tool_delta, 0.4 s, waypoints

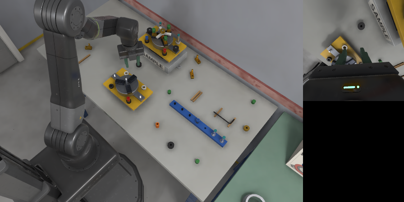R -104 955 745, 0 100 0, 97 0 23, 42. Base. Camera 1068, -1 87 49, 100 1 0

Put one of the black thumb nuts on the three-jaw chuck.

R562535545499500439500 B500500500
